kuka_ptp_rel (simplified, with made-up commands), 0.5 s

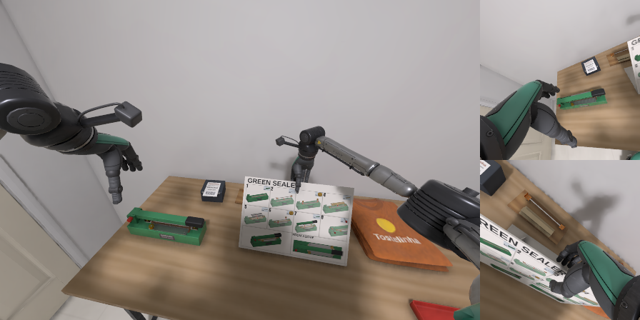R joints 69 48 -60 69 -114 91 -142, 546 -343 244, -45 18 -87, 81 -33 -49, 41, tips 15 19 124, 21 75 125, 4 75 125, -12 76 122, -28 77 109. L joints 70 51 -43 124 60 -104 54, 442 174 433, 1 0 -100, -100 0 -1, 96, tips 15 12 123, 21 -106 124, 4 -106 125, -12 -107 122, -28 -104 102. Torso joints 376. Base. Head -12 29. Camera 99 -18 660, 85 -18 -50, -20 -98 0

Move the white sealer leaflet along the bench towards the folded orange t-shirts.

R: GRIP(27.2)
R: SET_thumb({thumb_x 0.2, thumb_y 3.8, thumb_z 0.1})
R: SET_index({index_x -0.1, index_y -8.6, index_z 0.1})
R: SET_middle({middle_x 0.1, middle_y -8.7, middle_z 0.0})
R: SET_ring({ring_x 0.0, ring_y -8.6, ring_z 0.0})
R: SET_little({little_x -0.2, little_y -9.5, little_z 0.0})
